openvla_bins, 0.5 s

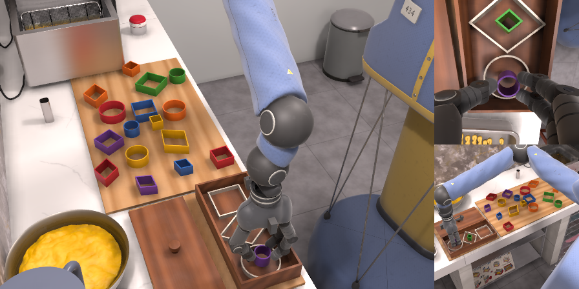R 95 227 1080, 2 73 69, 95 -22 21, 28, tips 0 -25 177, 15 25 178, -15 25 178. Base. Camera 958, 0 -75 -67

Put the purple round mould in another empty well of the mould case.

127 136 136 126 129 127 22 128 128 128 128 128 128 128 128 128 128 128 128
